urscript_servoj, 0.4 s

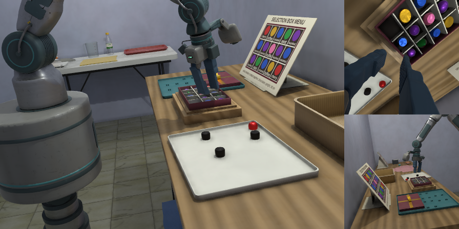R joints 32 30 110 18 32 29, 519 -256 111, 22 6 -97, 94 25 23, 33. Torso joints 157. Base. Camera -7 -1086 376, 39 86 -33, 89 -44 -11
servoj([0.5569, 0.5231, 1.9154, 0.3140, 0.5668, 0.5011])
rq_move(163)
set_torso([0.157])
set_base([0.000, 0.000, 0.0000])

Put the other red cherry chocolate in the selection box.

servoj([0.6916, 0.7093, 1.5692, 0.3083, 0.8789, -0.2124])
